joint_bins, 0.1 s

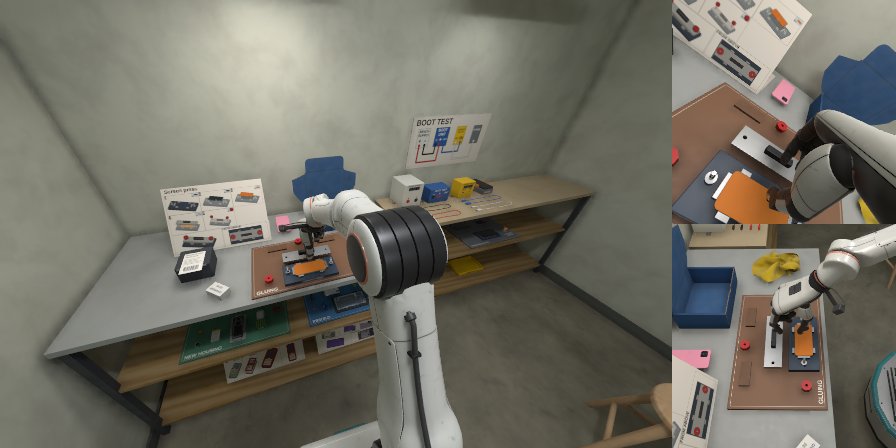R joints -4 20 97 -9 31 -6, 730 71 85, -1 1 -100, 100 5 -1, 24, tips 22 37 177, 22 102 178, 9 61 105, -14 57 93, -30 56 84. Torso joints 391. Camera 28 135 677, 81 -21 -55, -25 -97 0

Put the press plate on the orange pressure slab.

128 136 117 126 131 127 33 128 128 128 128 128 128 128 128 128 128 128 128 128 128 128 128
